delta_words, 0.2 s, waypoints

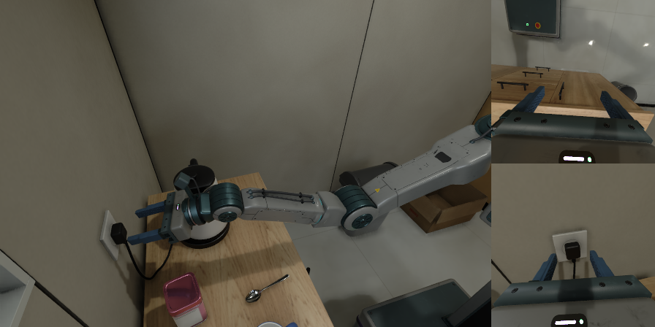R -264 464 363, -97 22 -11, -11 0 99, 64. L 438 549 -142, 0 100 0, 27 0 -96, 110. Camera 701, -3 63 78, 100 4 0

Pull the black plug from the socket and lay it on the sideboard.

R left 22 down 5 near 2 tipnear 1 ccw 2 tipleft 5 L right 0
